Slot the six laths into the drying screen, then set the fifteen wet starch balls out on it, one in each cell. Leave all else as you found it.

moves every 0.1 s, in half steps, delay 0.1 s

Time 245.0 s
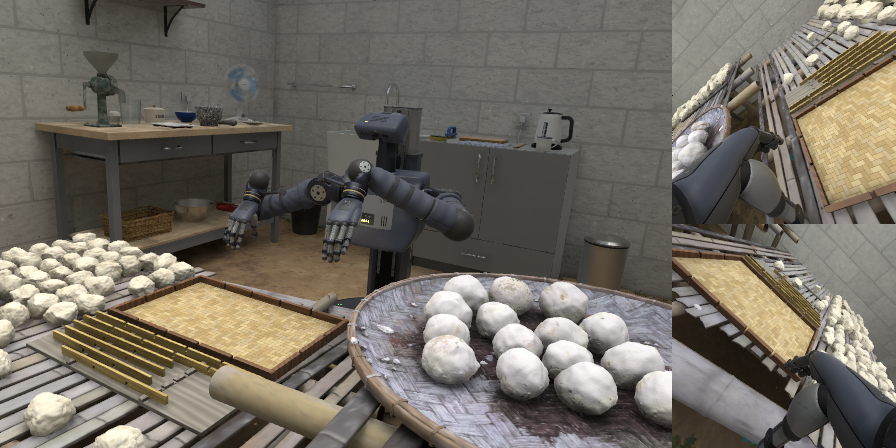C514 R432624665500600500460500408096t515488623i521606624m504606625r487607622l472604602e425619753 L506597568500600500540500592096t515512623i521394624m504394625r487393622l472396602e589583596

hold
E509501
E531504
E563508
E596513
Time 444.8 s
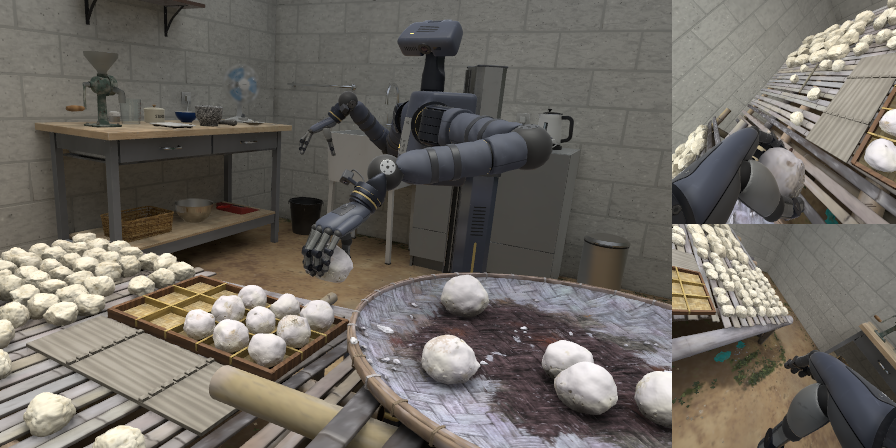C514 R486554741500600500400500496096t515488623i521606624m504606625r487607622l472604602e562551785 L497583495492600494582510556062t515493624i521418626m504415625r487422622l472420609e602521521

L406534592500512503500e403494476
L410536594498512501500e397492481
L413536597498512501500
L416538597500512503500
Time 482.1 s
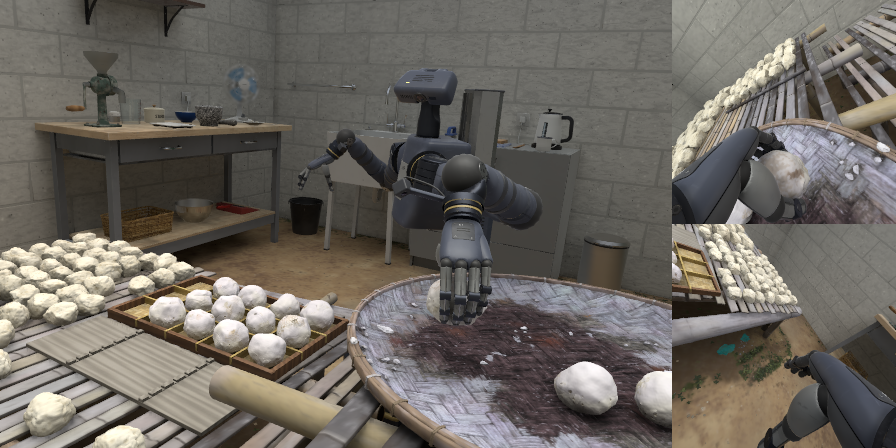C514 R486589741500600500400500496096t515488623i521606624m504606625r487607622l472604602e563585785 L547577436500600495515505599060t517496624i521422625m504419626r487419622l472424609e602553521

L430498553498514501500e497506500
L412498570497516500500m500505499e493500498
L405498583499518498500e486502495
L405498590500520500500
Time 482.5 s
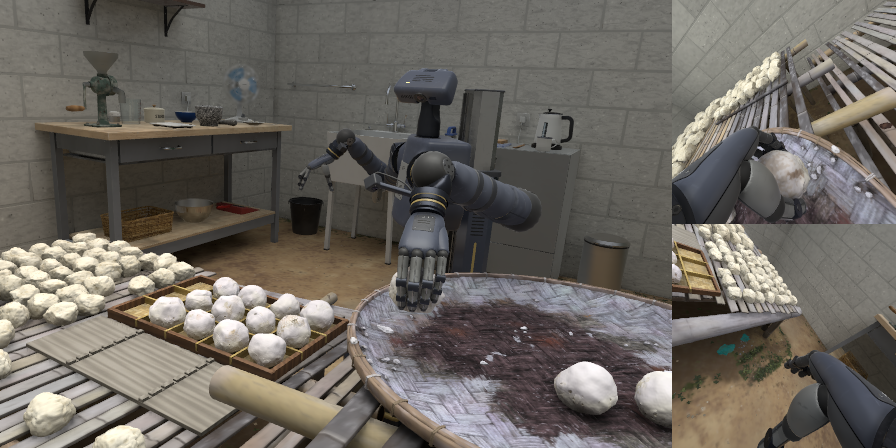C514 R486589741500600500400500496096t515488623i521606624m504606625r487607622l472604602e562585785 L531577448499600493525507597060t517496624i521422625m504419626r487419622l472424609e601554520

L408500593500520500500
L409502595498520501500
L414508598498520501500
L417512602500520500500
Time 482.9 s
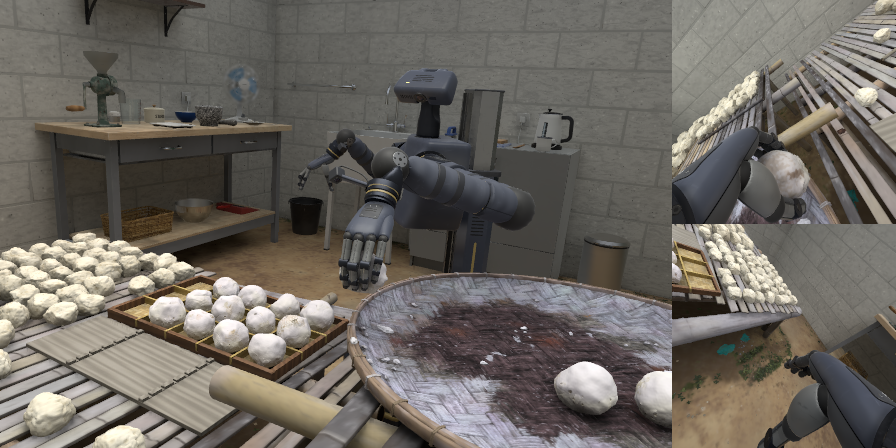C514 R486589741500600500400500496096t515488623i521606624m504606625r487607622l472604602e563585785 L511578469497600492539508592060t517496624i521422625m504419625r487419622l472424609e597554519

L419516602500520500500
L421520604500520503500
L425524606500520503500
L426526604500520500500
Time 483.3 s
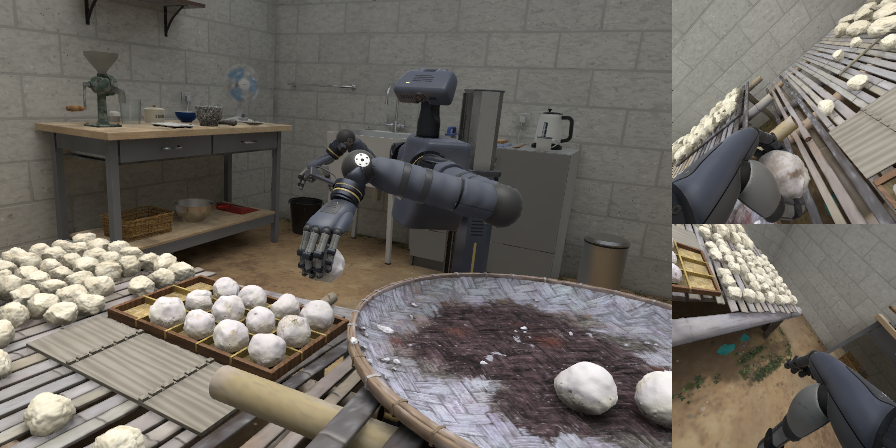C514 R486589741500600500400500496096t515488623i521606624m504606625r487607622l472604602e563585785 L493582491495600492552509585060t517496624i521422625m504419625r487419622l472424609e590552517

L425526603500520500500
L425528603498520501500
L426530604500520503500
L425532603500518503500
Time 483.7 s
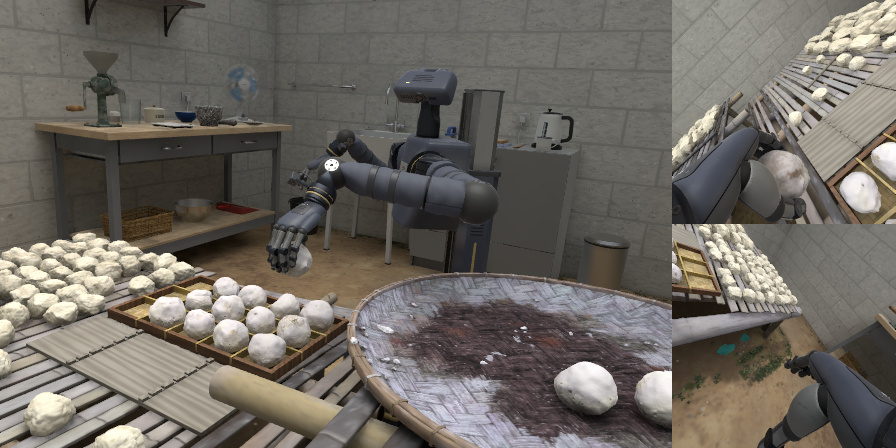C514 R486589741500600500400500496096t515488623i521606624m504606625r487607622l472604602e563585785 L477589514494599492565511576060t517496624i521422625m504419625r487419622l472424609e576551515

L423532600498518501500
Re500502500 L420534599498520501500e403498511
L421534598498520501500
L420530596500520503500
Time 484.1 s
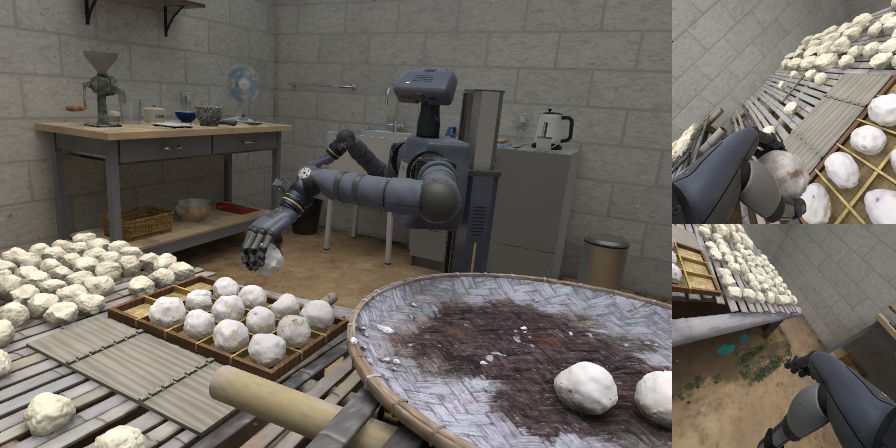C514 R486589741500600500400500496096t515488623i521606624m504606625r487607622l472604602e562585785 L460597535492599492575512566060t517496624i521422625m504419625r487419622l472424609e557551516

L421536598501518502500i500507500
L420534596500518503500
L420534599500520503500e404508546
L423532600498520501500l500501500
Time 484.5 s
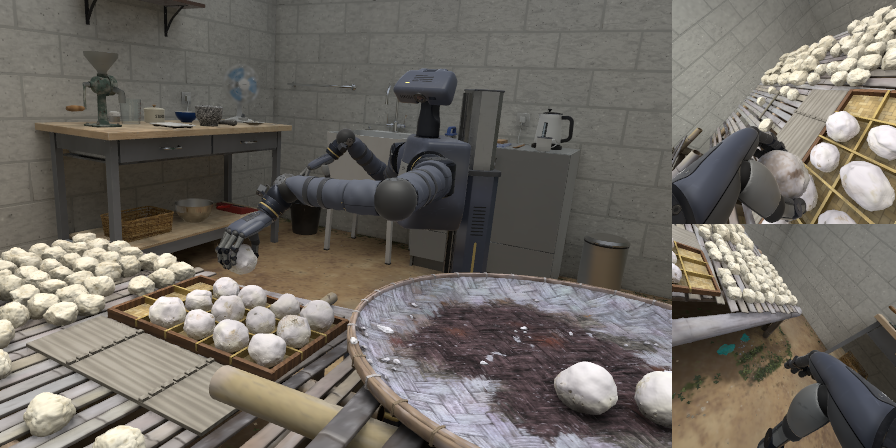C514 R486589741500600500400500496096t515488623i521606624m504606625r487607622l472604602e562585785 L442605557489599493583513554060t517496624i521422626m504419626r487419622l472424609e535553523

L425530603498520501500m500506499
L428530603500520503500
L432530605500518503500
L433528607500518503500t499486500e427518579
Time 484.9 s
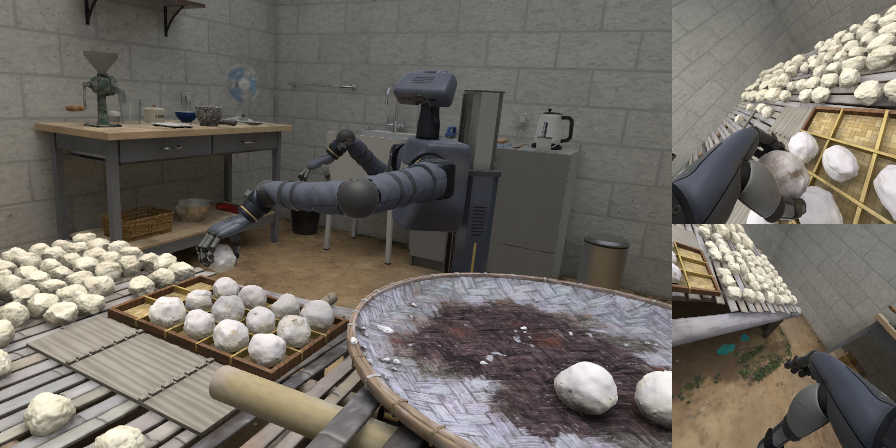C514 R486589741500600500400500496096t515488623i521606624m504606625r487607622l472604602e562585785 L426612579487599494590514541059t517496624i521422626m504420626r487420622l472425609e516556535

L437526611500520503500e435512580
L439524612498520504500e442518585
L445522615498520504500e445522593
L449520617501520504500e452518595
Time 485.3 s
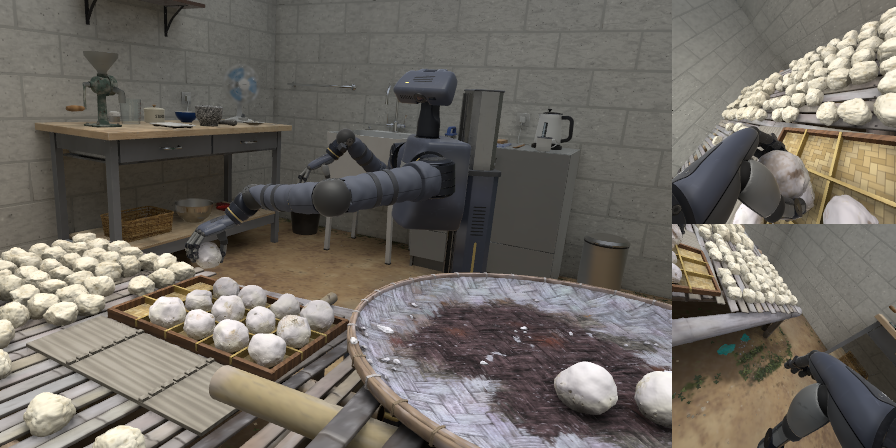C514 R486589741500600500400500496096t515488623i521606624m504606625r487607622l472604602e562585785 L412618603485599495595515528059t517495624i521422626m504420626r487420622l472425609e501560553

L457534606500518503500e462524592
L466552587500514503500e475530582
L480576553501508502500e487542563
L491586522501504502500e497550542
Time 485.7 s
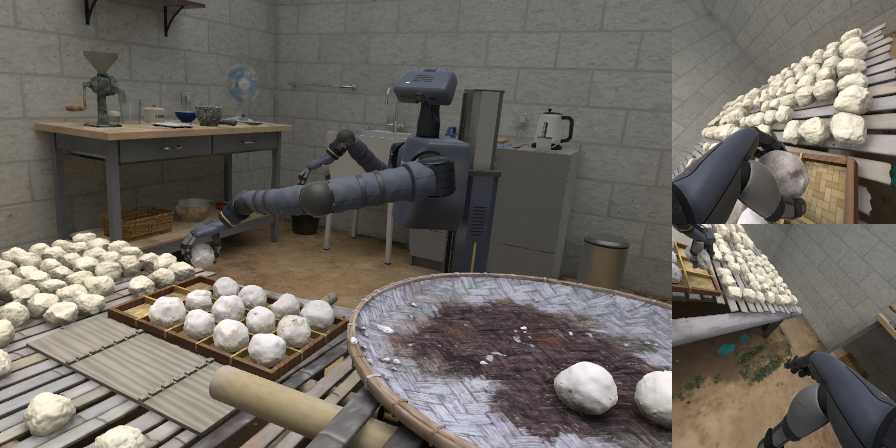C514 R486589741500600500400500496096t515488623i521606624m504606625r487607622l472604602e562585785 L403628625484599497597517516059t517495624i521422626m504420626r487420622l472425609e493565573

L500582503e504544525
L502566499e505534519
L500548497
L500534500
